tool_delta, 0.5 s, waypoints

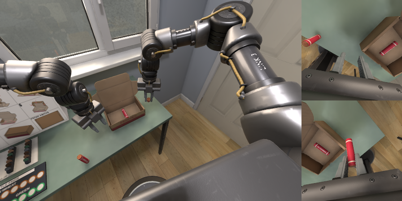R -11 439 407, -4 99 -11, 100 4 0, 19. L -240 464 256, 12 99 -3, 52 -4 86, 35. Base. Camera 1385, 0 74 67, 100 0 0

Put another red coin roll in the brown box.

R501396525505554442497 L514365502480440446507 B500500500
